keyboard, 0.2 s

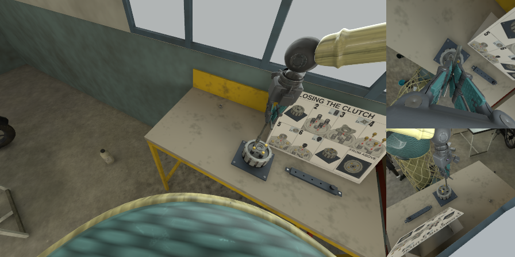R 289 442 425, 0 100 1, 98 0 -20, 8. Base. Camera 729, 0 77 63, 100 0 0

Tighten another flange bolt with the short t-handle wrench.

> x7
